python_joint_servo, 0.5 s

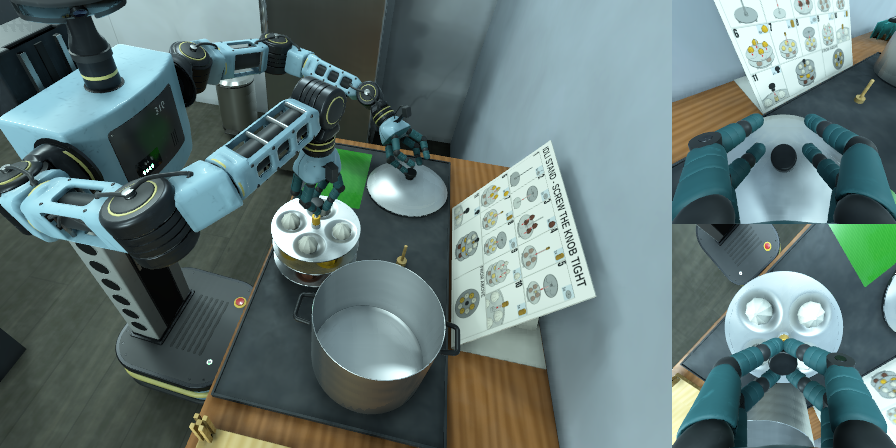R joints 106 15 -88 81 -76 98 -165, 473 -9 1012, 0 0 -100, 61 79 0, 0, tips 19 -8 129, 19 7 129, -19 10 130, -19 -11 130. L joints 65 68 -73 84 -58 28 -136, 649 319 912, 72 -50 -47, -57 -82 0, 41, tips 19 29 131, 19 -29 131, -19 -29 131, -19 29 131. Torso joints 619. Base. Camera 630 -539 1556, -14 66 -74, 96 27 5
right.servo_j([1.846, 0.256, -1.530, 1.418, -1.326, 1.715, -2.872])
right.gripper.move(0.000)
right.move_thumb(0.019, -0.008, 0.129)
right.move_index(0.019, 0.007, 0.129)
right.move_middle(-0.019, 0.010, 0.130)
right.move_ring(-0.019, -0.011, 0.130)
left.servo_j([1.134, 1.191, -1.277, 1.468, -1.020, 0.485, -2.378])
left.gripper.move(0.041)
left.move_thumb(0.019, 0.029, 0.131)
left.move_index(0.019, -0.029, 0.131)
left.move_middle(-0.019, -0.029, 0.131)
left.move_ring(-0.019, 0.029, 0.131)
torso.move(0.619)
base.move(0.000, 0.000, 0.000)

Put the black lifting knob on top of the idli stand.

right.servo_j([1.839, 0.258, -1.534, 1.425, -1.332, 1.707, -2.869])
right.move_thumb(0.019, -0.003, 0.127)
right.move_index(0.019, -0.003, 0.124)
right.move_middle(-0.019, 0.000, 0.125)
right.move_ring(-0.019, 0.001, 0.125)
left.gripper.move(0.042)
left.move_index(0.019, -0.030, 0.131)
